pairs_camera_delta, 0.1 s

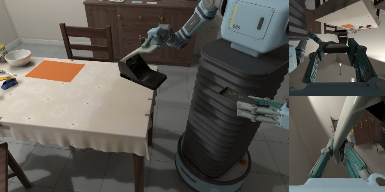R 7 -188 793, -39 53 -75, 25 85 47, 13. L 313 26 605, -63 -20 75, -75 41 -52, 54. Camera 666, 1 -78 -62

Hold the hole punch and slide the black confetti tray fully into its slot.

R: position x=+32 y=-9 z=-21 rotation rx=-0.2 ry=-8.9 rz=-5.8 grip=-13 | L: position x=+1 y=+0 z=+0 rotation rx=+0.0 ry=-0.1 rz=+0.1 grip=-6
